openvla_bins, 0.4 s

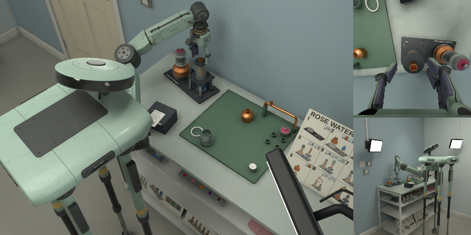R 114 -285 1868, 7 66 74, -68 -52 52, 72. Base. Camera 1442, -7 -66 -75

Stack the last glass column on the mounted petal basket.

130 168 79 128 128 128 153 128 128 128
